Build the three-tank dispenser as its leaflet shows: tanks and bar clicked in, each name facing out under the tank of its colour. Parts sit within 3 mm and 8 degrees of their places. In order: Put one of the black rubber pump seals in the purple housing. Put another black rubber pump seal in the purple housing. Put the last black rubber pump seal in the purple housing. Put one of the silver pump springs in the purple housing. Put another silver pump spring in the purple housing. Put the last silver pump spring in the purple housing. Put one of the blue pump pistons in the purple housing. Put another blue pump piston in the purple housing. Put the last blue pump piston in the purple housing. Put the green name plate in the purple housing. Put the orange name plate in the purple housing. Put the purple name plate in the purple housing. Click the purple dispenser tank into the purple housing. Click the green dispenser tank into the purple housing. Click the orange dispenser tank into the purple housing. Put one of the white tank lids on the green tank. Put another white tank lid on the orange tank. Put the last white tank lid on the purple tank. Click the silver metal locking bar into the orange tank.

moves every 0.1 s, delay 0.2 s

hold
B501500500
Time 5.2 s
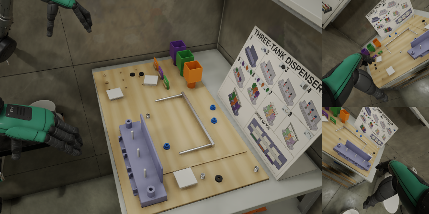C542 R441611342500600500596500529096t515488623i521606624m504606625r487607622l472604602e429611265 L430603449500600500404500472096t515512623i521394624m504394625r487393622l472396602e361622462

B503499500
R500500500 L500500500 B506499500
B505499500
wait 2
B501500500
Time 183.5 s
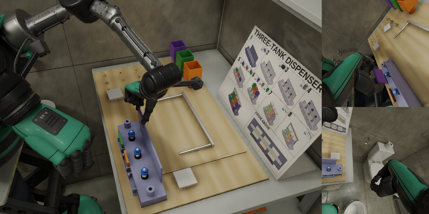C542 R463601325500600500595500469000t515537623i517549625m507544568r490541561l478540555e427588255 L485639393477597492531500405030t515484624i515424625m506455563r490458556l478458551e449573434

L492507452
L492515457
L494523465
L496529474e505527481
L498533483e506531489
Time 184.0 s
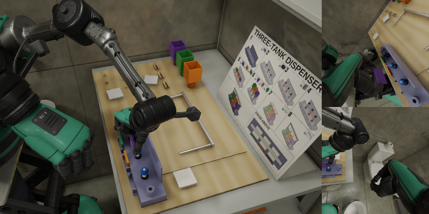C542 R463601325500600501595500469000t515537623i517549625m507544568r490541561l478540555e427588255 L481642369477597493531500405030t515484624i515424625m506455563r490458556l478458551e450578414

L498535490e507532496
L499532495e506529500
L499528498e505525502
L500519500e503517502
hold
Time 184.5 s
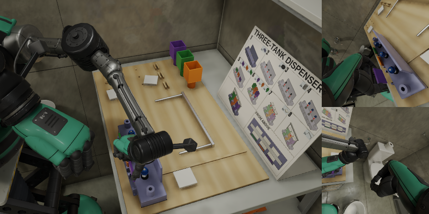C542 R463601325500600501595500469000t515537623i517549625m507544568r490541561l478540555e427588255 L480658362477597492531500405030t515484624i515424625m506455563r490458556l478458551e452593408

hold
L500500500
hold
Ri500501500
L499501500503499501500e497497490
L498501499505498502500e493493482
L499500499505499502500
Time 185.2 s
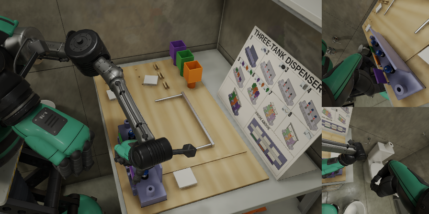C542 R463601325500600501595500469000t515537623i517549625m507544568r490541561l478540555e427588255 L480662362477597492530500405030t515484624i515424625m506455563r490458556l478458551e453597408

hold
hold
hold
L500500501499500499500
L499500501496501498500
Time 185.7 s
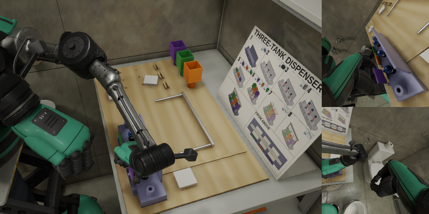C542 R463601325500600501595500469000t515537623i517549625m507544568r490541561l478540555e427588255 L480662362475597497532506405030t515484624i515424625m506455563r490458556l478458551e451596403

L499500502492501497500e507495524
L499500504489502497500e510499532
L499501505489502497500e509503533
L499502503492502497500e506505524
L499502501
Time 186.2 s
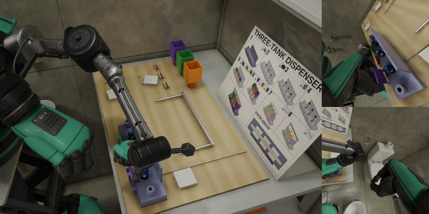C542 R463601325500600501595500469000t515537623i517549625m507544568r490541561l478540555e427588255 L480663362478597489530496405030t515484624i515424625m506455563r490458556l478458551e454595411

L499503500498500500500e502507506
L500502500e502508503
L502502501e501509504
L503500501e501507501
Le500504501
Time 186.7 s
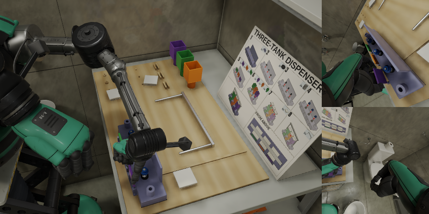C542 R463601325500600501595500469000t515537623i517549625m507544568r490541561l478540555e427588255 L479664363480596481529488405030t515484624i515424625m506455563r490458556l478458551e455597418

L500500500
L499501500
Ri500502500 L499503500e501507500
L499503500
L500503501
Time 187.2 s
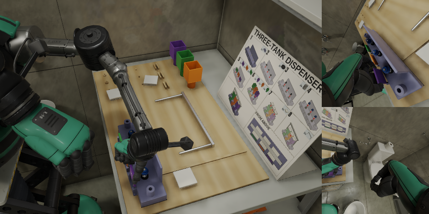C542 R463601325500600501595500469000t515537623i517549625m507544568r490541561l478540555e427588255 L480664363480596481529487405030t515484624i515424625m506455563r490458556l478458551e456600418

L500501502500498499500
L499501503500496499500
L499500502500496500500
hold
L501500500503499501500
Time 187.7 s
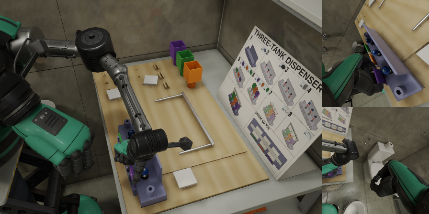C542 R463601325500600501595500469000t515537623i518549625m507544568r490541561l478540555e427588255 L480665364481596481531487406030t515484624i515424625m506455563r490458556l478458551e456601419

L501501498506500502500
L500501497507501503500
L500501496507501503500e495500478
L500501497506501501500e495495482
L500501498504501500500
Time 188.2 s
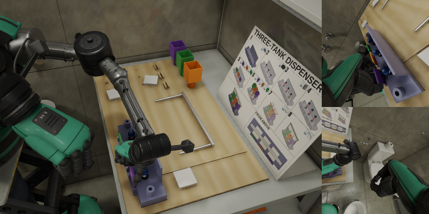C542 R463601325500600501595500469000t515537623i518549625m507544568r490541561l478540555e427588255 L480666363479597486533494406030t515485624i515425625m506455563r490458556l478458551e455603415

L500502499
L500504500
L500505500
L500505500
L500505499
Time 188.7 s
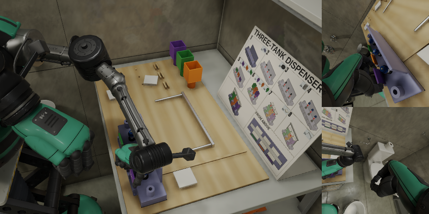C542 R463601325500600501595500469000t515537623i518549625m507544568r490541561l478540555e427588255 L480667363477597492532500405030t515485624i515425625m506455563r490458556l478458551e454602409

L500504500
L500504500
L500504500
L500503500
hold
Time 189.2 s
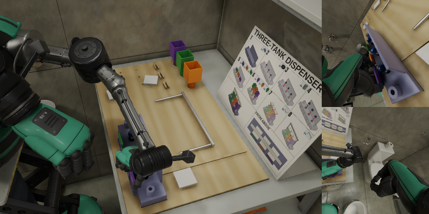C542 R463601325500600501595500469000t515537623i518549625m507544568r490541561l478540555e427588255 L480669362477597492532500405030t515485624i515425625m506455563r490458556l478458551e454603409

hold
Lt502491499i501508499r500499500
Lt500497500i500503500
Lt500501500i500499500r500501500
Lt500501500i500499500r500501500
Lt500502500i500498500
Lt500502500i500498500
Rt501502499 Lt500504500i500496500
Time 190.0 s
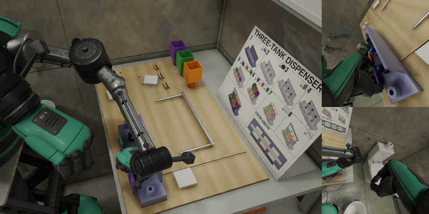C542 R463601325500600501595500469000t515537623i518549625m507544568r490541561l478540555e427588255 L480670362477597492532500405032t515486624i515423625m506455563r490458556l478458551e454604409

Lt500503500i500496500m500501502r500500502l500501501
Lt500501500m500501506r500500504l500502504
Rt500502499 Li500498500m500502507r500501503l501503504
Lm500501507r500501506l501501505
L499494500m500500506r500501505
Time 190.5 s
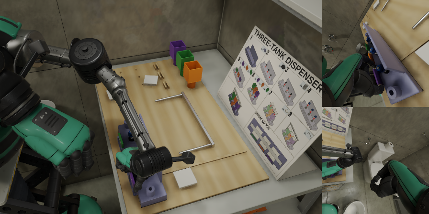C542 R463601325500600501595500469000t515537623i518549625m507544568r490541561l478540555e427588255 L480670362477597492532500405037t515490624i515418625m506456566r490458559l478460553e454604409

L499487501l500500503
L498478506r500500502e502482507
L497473512m500500501r500500502l500500502e502475515
L495477518
L494486520l501500501
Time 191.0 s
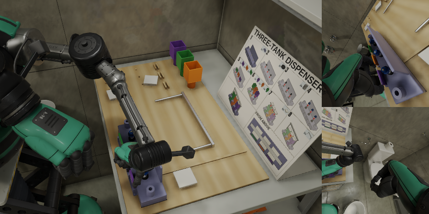C542 R463601325500600501595500469000t515537623i518549625m507544568r490541561l478540555e427588255 L480664364478597492532500405037t515489624i515418625m506456574r490460565l478461558e454601410

L495494514
Rt501503499
hold
hold
Ri500501500
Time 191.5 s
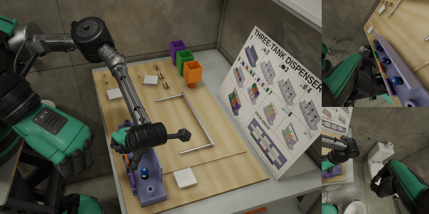C542 R463601325500600501595500469000t515537623i518549625m507544568r490541561l478540555e427588255 L478659370478597492532499405037t515489624i515418625m506457574r490460566l479461559e455594419

Rt500503500
Lt500502501i501496501m500500505
Lt500509501i503489501m499495523
Lt500517500i505482500m499472544
Lt500519498i506483498m500448543
Lt500514498i506488498m501445527
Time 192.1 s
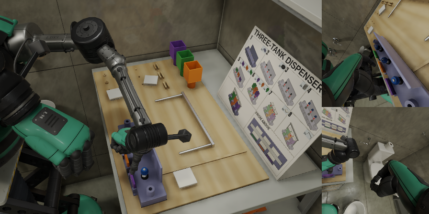C542 R463601325500600501595500469000t515537623i518548625m507544568r490541561l478540555e427588255 L478659370477597492532500405047t515495625i517410627m506456589r490460566l479461559e455594419

Ri500502500 Lm502462508
Lm501483501
Lm500494499
hold
R500499497 L500496501t500497501i500503501m500503500
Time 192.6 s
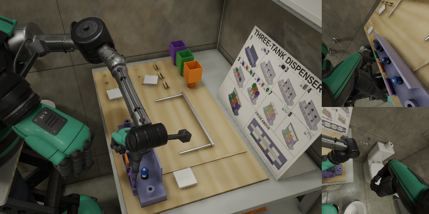C542 R463601325500600501595500469000t515537623i518548625m507544568r490541561l478540555e427588255 L478659370477597492532500405096t515512623i523396625m506395626r490460566l479461559e455594419

R502495486 L501485502t500492501i500509500m500509500e498488501
R504490472t500502499 L502473508t500489501i500511500m500512500e496476506
R505487458 L506468522500500499500t500488500i501510499m500512500e496470516
R505490453 L510471537501500498500t500498500i501498500m500501500e495472529
R504501465 L514481550501501498500t500493501i500502501m500504500r500500499l500500499e493472535
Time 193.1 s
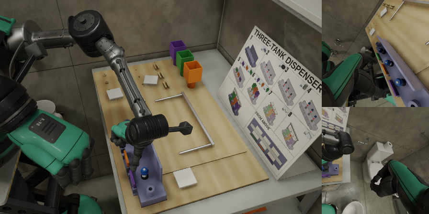C542 R464599317500600501595500469000t515537623i518548625m507544568r490541561l478540555e423590253 L478652372478597492532500405082t515503624i523407625m506404625r490460566l479461559e455590420

R502513481 L515492556501501498500t500496500i500504500r500500501l500500501e490471533
R501513494 L516497558501500498500t500496500i500503500m500505500r500500501l500500501e489474530
L517498557501500498500t500498499i500502499m500503500r500500501l500500501e489483533
R500500500 L517498557502500498500t500498500m500503500r500500499e491492534
L517498558502500498500t500493500i500504500m500504500r500500497l500500498e491496534
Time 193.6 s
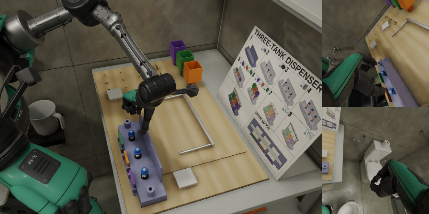C542 R466601305500600501595500469000t515537623i518548625m507544568r490541561l478540555e411600248 L485646397481598493531499405070t515495625i524410626m506410625r490460567l479461560e450575435

L516497557502500497500t500498500i500501500m500501500r500500499l501500500e490496532
L516498557501500497500t500502500m500499500r500500501e490498530
L516497556501500497500t500504500l500500501e489498528
L516498557502500497500e489500526
L516497557e489501524
